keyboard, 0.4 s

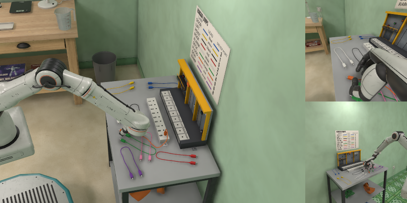R -90 1199 1173, -44 87 22, 45 0 89, 10, tips 24 44 154, 25 90 157, 9 61 105, -14 57 94, -31 55 85. Base. Camera 2033, 3 65 76, 100 -4 0

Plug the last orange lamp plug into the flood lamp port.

> a14 f28 w9 e2 x1
